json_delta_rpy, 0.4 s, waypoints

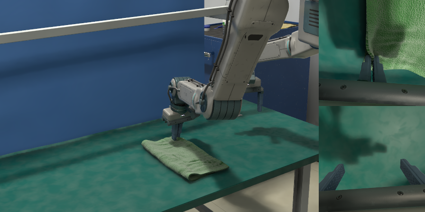R 691 64 90, 0 0 -100, 0 100 0, 110. L 674 335 20, 23 8 -97, -34 94 0, 3. Camera -845 648 671, 93 -16 -32, -18 -98 -4

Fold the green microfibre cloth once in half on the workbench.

{"right": {"position": {"x": 0.2, "y": 0.3, "z": -0.1}, "rotation": {"roll": 0.0, "pitch": -0.1, "yaw": 0.0}}, "left": {"position": {"x": -2.5, "y": 8.1, "z": -0.8}, "rotation": {"roll": 0.0, "pitch": 0.1, "yaw": 0.0}, "grip": 0.05}}
